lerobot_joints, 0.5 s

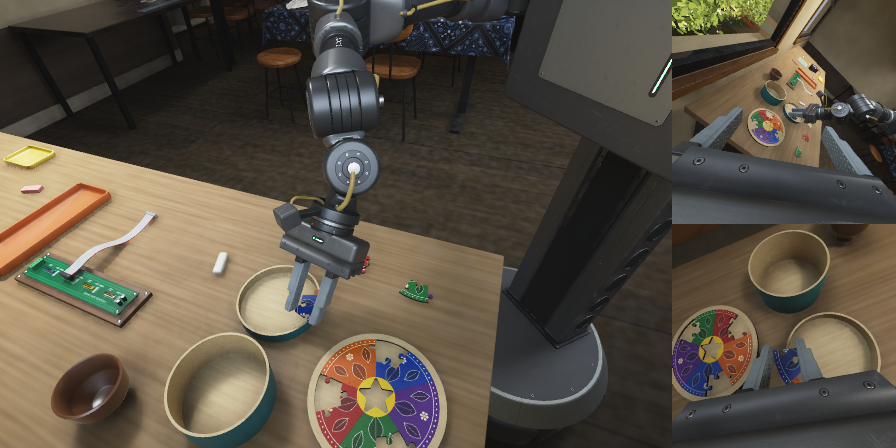R joints 87 5 -99 80 -50 -25 -57, 649 66 832, 51 35 -79, 58 -82 1, 32. L joints 7 66 31 132 -65 6 -62, 471 370 1052, 72 -59 -36, -45 -80 40, 110. Torso joints 642. Camera 693 349 1256, -24 -69 -68, -93 37 -5
{"right_j1.pos": 86.9, "right_j2.pos": 4.6, "right_j3.pos": -98.7, "right_j4.pos": 80.0, "right_j5.pos": -49.9, "right_j6.pos": -25.1, "right_j7.pos": -57.4, "right_grip.pos": 29, "left_j1.pos": 6.9, "left_j2.pos": 65.8, "left_j3.pos": 31.1, "left_j4.pos": 132.1, "left_j5.pos": -65.2, "left_j6.pos": 5.8, "left_j7.pos": -61.6, "left_grip.pos": 100, "t1.pos": 641.9}

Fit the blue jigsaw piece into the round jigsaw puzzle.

{"right_j1.pos": 87.1, "right_j2.pos": 6.5, "right_j3.pos": -100.4, "right_j4.pos": 79.0, "right_j5.pos": -41.7, "right_j6.pos": -10.2, "right_j7.pos": -78.6, "right_grip.pos": 26, "left_j1.pos": 6.9, "left_j2.pos": 65.8, "left_j3.pos": 31.1, "left_j4.pos": 132.2, "left_j5.pos": -65.2, "left_j6.pos": 5.8, "left_j7.pos": -61.6, "left_grip.pos": 100, "t1.pos": 641.9}
